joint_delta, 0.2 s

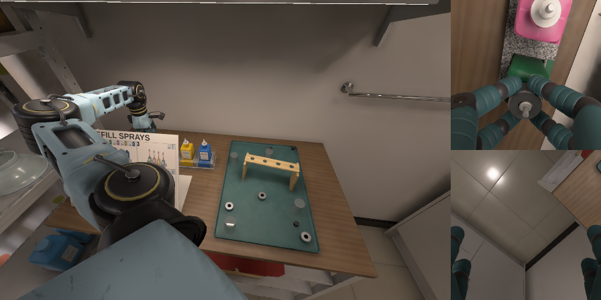R joints 124 31 -109 71 -63 98 128, 536 -189 354, 0 0 -100, 0 100 0, 112, tips 19 -66 131, 19 66 131, -19 66 131, -19 -66 131. L joints 78 115 -94 69 -80 78 -166, 164 735 126, 0 0 -100, -49 -87 0, 5, tips 20 9 130, 19 -12 131, -19 -12 131, -19 11 131. Torso joints 721. Base. Head 55 43. Camera 100 69 607, 42 60 -68, 82 -58 0

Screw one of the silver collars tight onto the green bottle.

Ri500500500m500500500r500500500 L500499498499501499500507t500505500i500495500m500495500r500505500 B500500500
